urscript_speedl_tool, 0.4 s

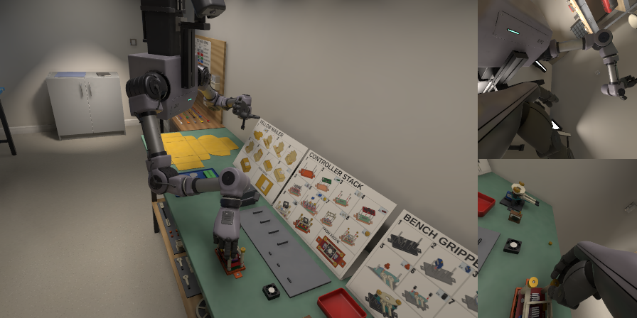R 23 638 646, 0 100 0, -6 0 -100, 11, tips 15 33 124, 22 60 125, 5 60 125, -12 41 57, -27 39 52. L 70 378 1257, 50 -18 -85, 83 39 40, 96, tips 15 12 123, 26 -105 124, 5 -106 125, -16 -106 122, -40 -102 103. Base. Camera 727, 3 44 90, 100 -7 0

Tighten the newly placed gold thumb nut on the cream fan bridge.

speedl(in_tool([-0.002, -0.001, 0.001, 0.00, 0.00, -2.08]), a=5) # right
rq_move(220) # right
set_thumb([0.000, 0.000, 0.000]) # right
set_index([0.000, 0.000, 0.000]) # right
set_middle([0.000, 0.002, 0.000]) # right
set_ring([0.000, 0.000, 0.000]) # right
set_little([0.000, 0.000, 0.000]) # right
speedl(in_tool([0.000, 0.000, 0.000, 0.00, 0.00, 0.00]), a=5) # left
rq_move(0) # left
set_thumb([0.000, 0.000, 0.000]) # left
set_index([0.000, 0.000, 0.000]) # left
set_middle([0.000, 0.000, 0.000]) # left
set_ring([0.000, 0.000, 0.000]) # left
set_little([0.000, 0.000, 0.000]) # left
set_base([0.000, 0.000, 0.000])
